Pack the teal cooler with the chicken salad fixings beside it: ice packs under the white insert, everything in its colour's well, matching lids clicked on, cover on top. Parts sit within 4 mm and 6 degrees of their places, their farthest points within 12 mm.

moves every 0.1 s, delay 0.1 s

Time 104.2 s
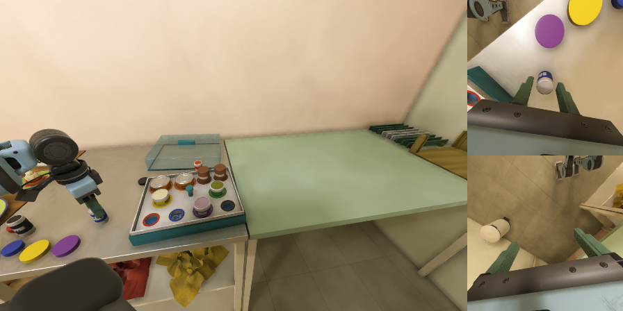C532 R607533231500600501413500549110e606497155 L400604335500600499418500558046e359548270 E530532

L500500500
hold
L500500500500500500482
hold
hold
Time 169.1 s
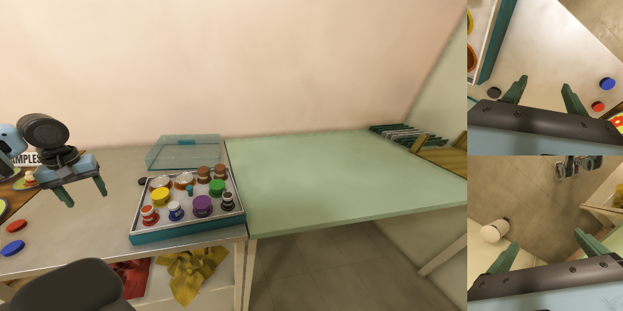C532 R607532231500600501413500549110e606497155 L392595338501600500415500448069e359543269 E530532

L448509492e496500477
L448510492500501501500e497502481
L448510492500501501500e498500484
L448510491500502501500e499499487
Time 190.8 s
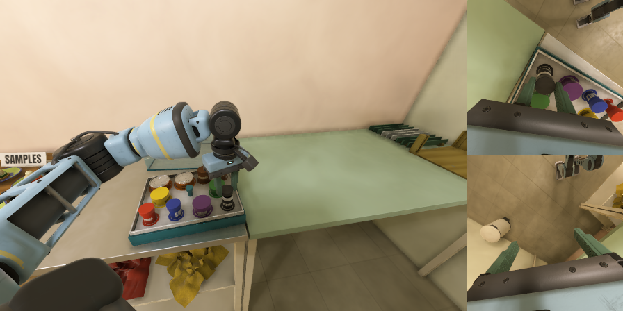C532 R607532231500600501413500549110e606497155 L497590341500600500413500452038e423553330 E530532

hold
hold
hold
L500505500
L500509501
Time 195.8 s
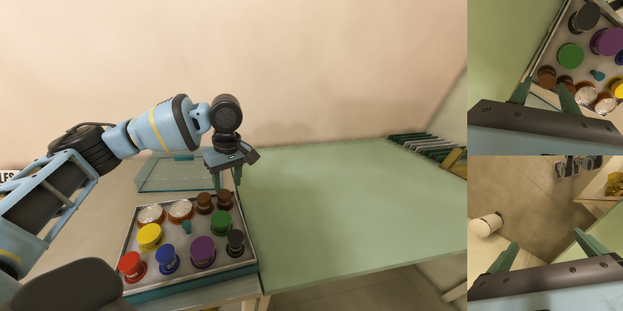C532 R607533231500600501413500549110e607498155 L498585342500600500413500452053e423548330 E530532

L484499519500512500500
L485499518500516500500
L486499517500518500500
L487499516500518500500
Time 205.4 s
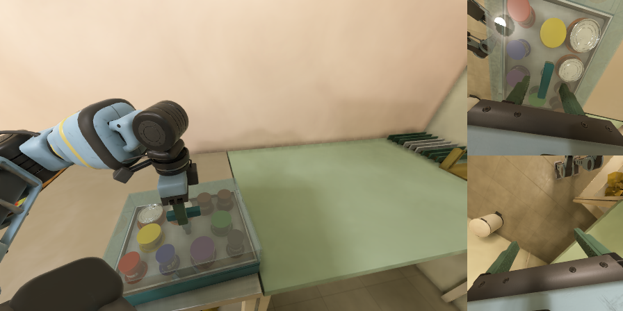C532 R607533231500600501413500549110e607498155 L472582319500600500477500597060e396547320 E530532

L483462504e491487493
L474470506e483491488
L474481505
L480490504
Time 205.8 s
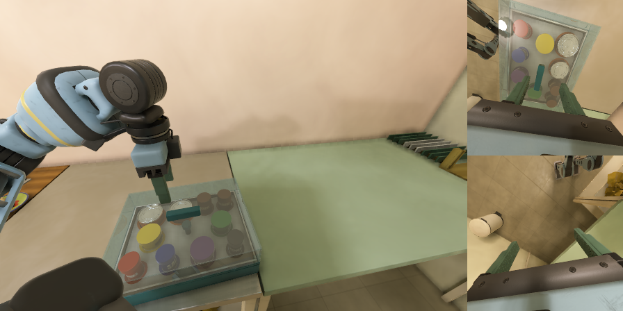C532 R607533231500600501413500549110e607498155 L463567321501600500477500597060e393542317 E530532

L490497502
L497499501
hold
hold
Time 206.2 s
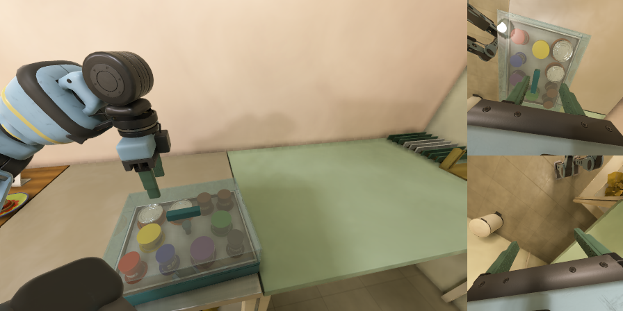C532 R607533231500600501413500549110e607498155 L459565322500600500478500597060e389542314 E530532

hold
hold
hold
hold
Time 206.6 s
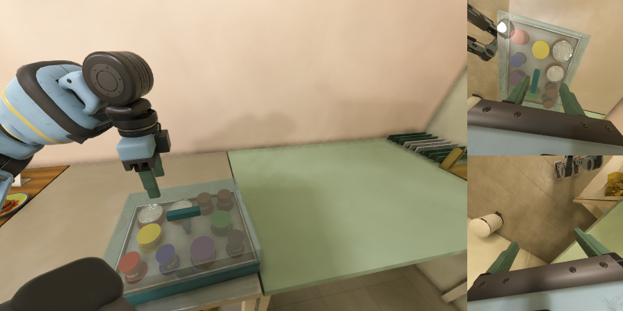C532 R607533231500600501413500549110e607498155 L459565322500600500478500597060e389542314 E530532

hold
hold
hold
hold
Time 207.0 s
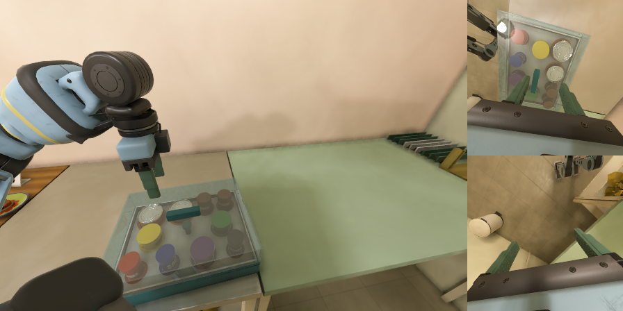C532 R607533231500600501413500549110e607498155 L459565322500600500478500597060e389542314 E530532

done
